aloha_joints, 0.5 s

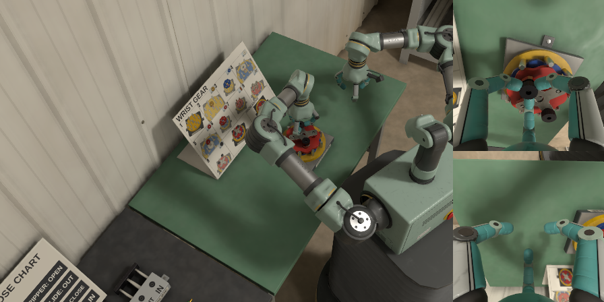R joints 104 40 -94 101 -116 112 122, 500 -200 125, 0 0 -100, 14 99 0, 56, tips 0 -35 137, 31 18 137, -31 18 137. L joints 109 13 -111 87 -97 89 -73, 519 28 81, 0 0 -100, -42 -91 0, 21, tips 0 19 131, 15 -10 130, -17 -8 131. Torso joints 304. Base. Camera -390 770 1676, 51 -24 -82, -56 -82 -11
[1.896, 0.223, -1.942, 1.522, -1.688, 1.553, -1.267, 0.15, 0.000, 0.019, 0.131, 0.015, -0.010, 0.130, -0.017, -0.008, 0.131, 1.808, 0.697, -1.647, 1.757, -2.022, 1.961, 2.123, 0.39, 0.000, -0.035, 0.137, 0.031, 0.018, 0.137, -0.031, 0.018, 0.137, 0.304, 0.000, 0.000, 0.000]

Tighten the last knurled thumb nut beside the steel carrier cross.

[1.907, 0.216, -1.955, 1.519, -1.669, 1.544, -1.770, 0.04, 0.000, 0.007, 0.124, 0.002, 0.002, 0.119, 0.000, -0.001, 0.119, 1.808, 0.698, -1.647, 1.758, -2.022, 1.961, 2.124, 0.39, 0.000, -0.036, 0.137, 0.031, 0.018, 0.137, -0.031, 0.018, 0.137, 0.305, 0.000, 0.000, 0.000]
